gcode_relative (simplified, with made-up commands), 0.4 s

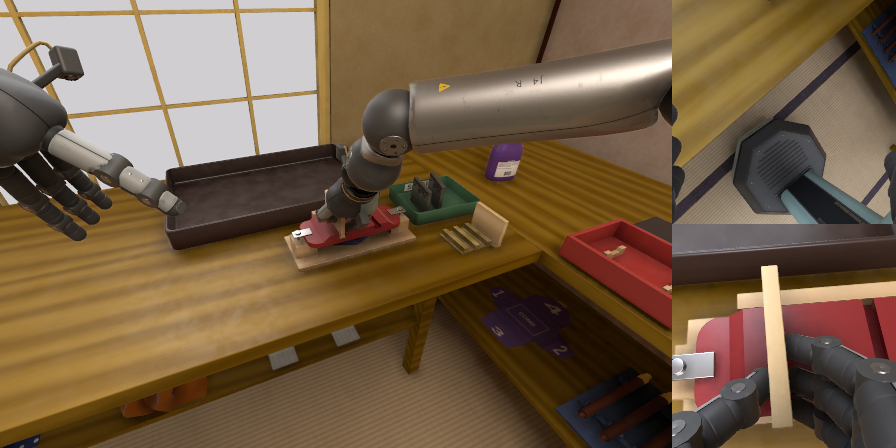R 674 -175 99, 63 2 -78, 10 -99 5, 4, tips 0 -14 144, 23 8 146, 0 8 146, -23 8 147. L 472 118 289, 9 -45 -89, -58 -75 32, 126, tips 0 76 145, 23 -74 147, 0 -74 147, -23 -74 147. Base. Camera 138 -22 472, 79 -21 -58, -26 -97 0

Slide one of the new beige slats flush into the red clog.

T1 G91 G1 X5.6 Y1.1 Z-1.3 A0.0 B0.0 C0.0 S0.0
T2 G91 G1 X-0.4 Y0.2 Z0.2
